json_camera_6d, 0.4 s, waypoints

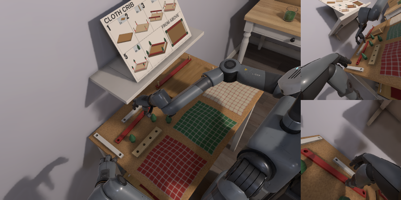R -42 62 1214, 1 58 82, -79 -50 37, 47, tips 15 31 126, 28 95 124, 6 95 124, -13 38 60. L -151 308 947, 5 41 91, 18 89 -41, 96, tips 17 13 122, 29 -106 123, 6 -107 125, -18 -107 121. Base. Camera 1058, -9 -63 -77
{"right": {"position": [-0.042, 0.062, 1.214], "rotation": [-0.618, 0.645, -0.449, -0.786, -0.498, 0.366], "gripper": 0.047, "thumb": [0.015, 0.031, 0.126], "index": [0.028, 0.095, 0.124], "middle": [0.006, 0.095, 0.124], "ring": [-0.013, 0.038, 0.060]}, "left": {"position": [-0.151, 0.308, 0.947], "rotation": [0.982, -0.185, 0.033, 0.182, 0.892, -0.414], "gripper": 0.096, "thumb": [0.017, 0.013, 0.122], "index": [0.029, -0.106, 0.123], "middle": [0.006, -0.107, 0.125], "ring": [-0.018, -0.107, 0.121]}, "base": [0.000, 0.000, 0.000]}

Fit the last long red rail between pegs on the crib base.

{"right": {"position": [-0.067, 0.103, 1.231], "rotation": [-0.614, 0.642, -0.459, -0.789, -0.488, 0.373], "gripper": 0.047, "thumb": [0.015, 0.031, 0.126], "index": [0.028, 0.095, 0.124], "middle": [0.006, 0.095, 0.124], "ring": [-0.013, 0.038, 0.060]}, "left": {"position": [-0.152, 0.309, 0.947], "rotation": [0.982, -0.185, 0.032, 0.182, 0.892, -0.413], "gripper": 0.096, "thumb": [0.017, 0.013, 0.122], "index": [0.029, -0.106, 0.123], "middle": [0.006, -0.107, 0.125], "ring": [-0.018, -0.107, 0.121]}, "base": [0.000, 0.000, 0.000]}
